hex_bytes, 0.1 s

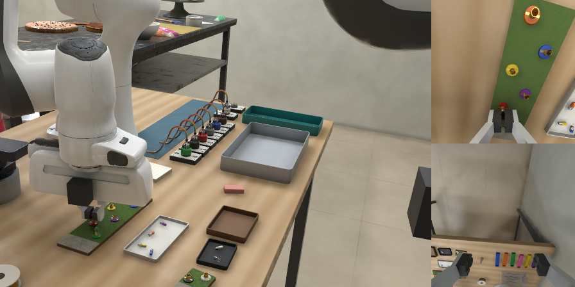R 191 203 258, 0 100 0, -25 0 -97, 80. L -179 414 690, 1 100 5, 99 0 -16, 4. Camera 444, 3 37 93, 100 -7 0

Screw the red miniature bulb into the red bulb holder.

8008008008008008000007F97FF8007DF808AD2F37
